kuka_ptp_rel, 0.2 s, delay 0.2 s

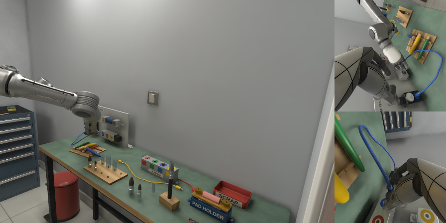R joints 63 47 -96 90 -18 -7 37, 694 -67 83, 71 7 -70, -10 99 0, 0, tips 18 39 121, 23 61 123, 7 49 67, -11 47 60. L joints 68 63 -85 133 23 -41 13, 582 79 244, 64 3 -77, -4 100 0, 13, tips 16 -29 122, 18 -71 123, 7 -47 80, -10 -44 71. Torso joints 808. Base. Camera -74 -1258 567, 78 58 -22, 61 -79 6

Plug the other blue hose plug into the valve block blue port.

R: PTP_REL {A1 -0.67, A2 -1.04, A3 0.84, A4 -2.28, A5 0.04, A6 1.29, A7 -0.64}
R: SET_thumb({thumb_x 0.2, thumb_y 1.0, thumb_z 0.8})
R: SET_index({index_x 0.5, index_y -2.1, index_z -0.3})
L: GRIP(13.4)
